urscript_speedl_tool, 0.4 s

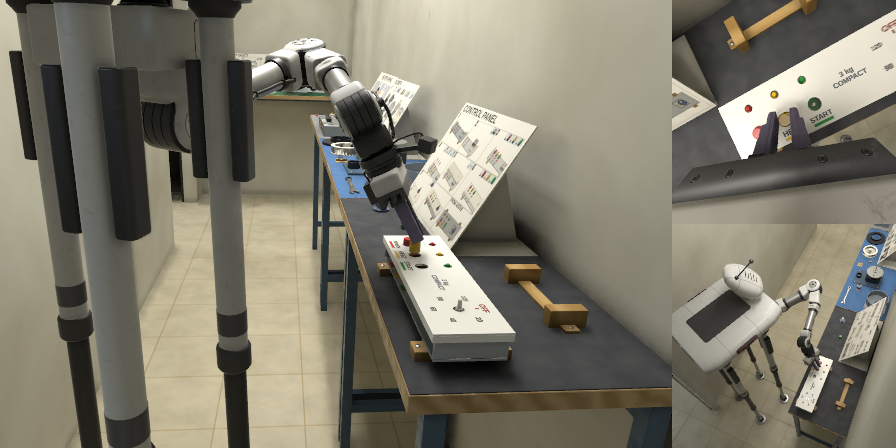R 146 306 880, 47 88 -9, -19 0 -98, 17. Base. Camera 405, 1 32 95, 100 -3 0

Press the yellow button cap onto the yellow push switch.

speedl(in_tool([-0.011, 0.000, 0.021, 0.00, 0.00, 0.00]), a=5)
rq_move(254)
set_base([0.000, 0.000, 0.000])
